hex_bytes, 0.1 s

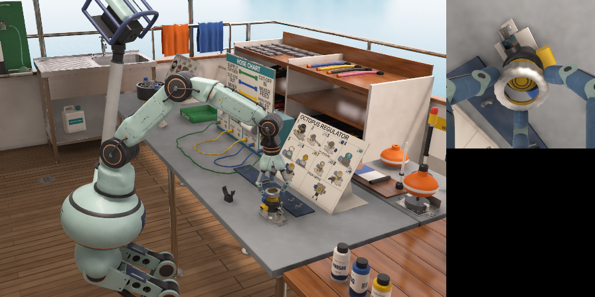R 185 770 1470, 7 100 -2, -84 7 53, 53, tips 0 -33 146, 31 18 146, -30 18 146. Base. Camera 883, 0 38 92, 100 0 0

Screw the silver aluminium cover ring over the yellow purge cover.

7F98007E28527E680BBA9800800800800800800800800800800800800
